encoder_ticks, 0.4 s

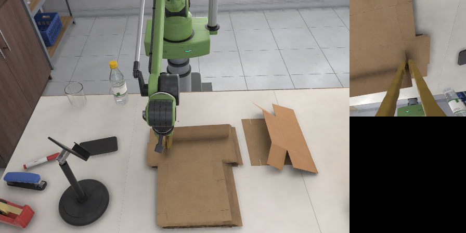R joints 2 56 108 -2 108 -6, 918 -31 76, -32 -2 -95, 7 -100 0, 0. Torso joints 135. Camera 1589 49 917, -69 -4 -72, -1 100 -5
2066,2682,3273,2028,3271,1985,0,135

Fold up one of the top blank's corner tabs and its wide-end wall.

2066,2682,3275,2028,3269,1985,36,135
